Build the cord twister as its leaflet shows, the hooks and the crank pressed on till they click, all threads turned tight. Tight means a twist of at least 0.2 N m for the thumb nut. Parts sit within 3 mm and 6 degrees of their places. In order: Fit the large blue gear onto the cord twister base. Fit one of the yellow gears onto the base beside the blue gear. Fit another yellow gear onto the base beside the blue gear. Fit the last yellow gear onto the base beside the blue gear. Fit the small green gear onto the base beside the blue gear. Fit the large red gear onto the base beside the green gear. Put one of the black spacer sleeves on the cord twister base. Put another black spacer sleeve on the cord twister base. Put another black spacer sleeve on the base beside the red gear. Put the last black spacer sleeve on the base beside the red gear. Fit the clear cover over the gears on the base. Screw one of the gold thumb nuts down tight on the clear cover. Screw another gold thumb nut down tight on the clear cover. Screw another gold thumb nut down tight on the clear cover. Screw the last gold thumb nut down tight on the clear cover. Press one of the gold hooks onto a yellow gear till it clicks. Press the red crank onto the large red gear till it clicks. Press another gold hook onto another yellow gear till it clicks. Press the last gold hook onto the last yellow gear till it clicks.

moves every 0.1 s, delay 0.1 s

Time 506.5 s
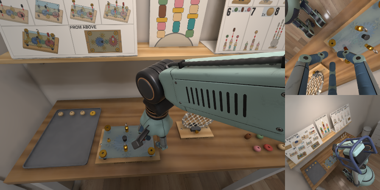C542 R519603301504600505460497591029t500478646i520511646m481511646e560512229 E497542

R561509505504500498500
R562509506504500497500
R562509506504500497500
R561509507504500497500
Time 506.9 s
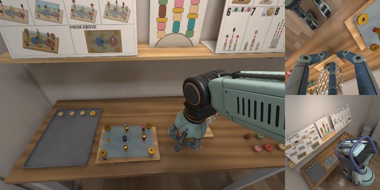C542 R542606303505599510459493591029t500478646i520511646m481511646e559511220 E497542

R559509509504500497500
R556509511504500497500
R551508513503500497500
R550507515503499498500
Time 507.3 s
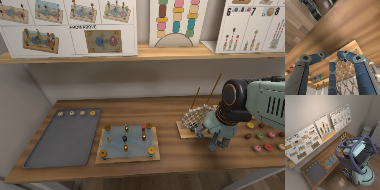C542 R567610308507598516459488590029t500478646i520511646m481511646e551511219 E497542

R549507517503498498500
R549507519503499498500
R550506522504499498500
R549506524504498498500
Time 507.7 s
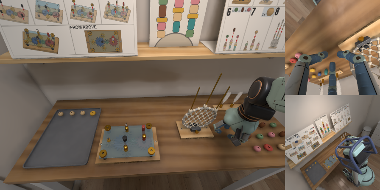C542 R588613316508598521457485589029t500478646i520511646m481511646e549512232 E497542

R549505526504498499500
R551504527505498500500
R554504529506498500500
R555503530507499499500
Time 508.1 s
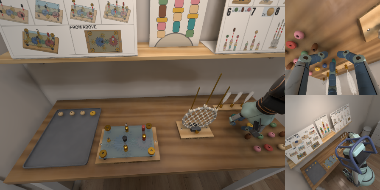C542 R609614327507596527454479586029t500478646i520511646m481511646e556515247 E497542

R555503531508499500500
R554502531508498500500
R553502531508498500500
R551503532507499500500
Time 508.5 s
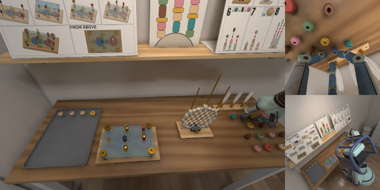C542 R633615340506593537452470582029t500478646i520511646m481511646e570522260 E497542

R547503532507499500500
R540503530507500500500
R529503525506500500500
R517502518
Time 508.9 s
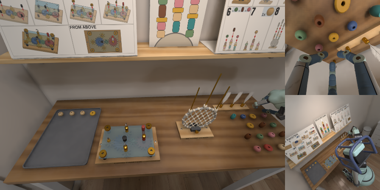C542 R651615353505589545451463579029t500478646i520511646m481511646e585532269 E497542

R508502510502500500500
R503501505
R501500502
hold
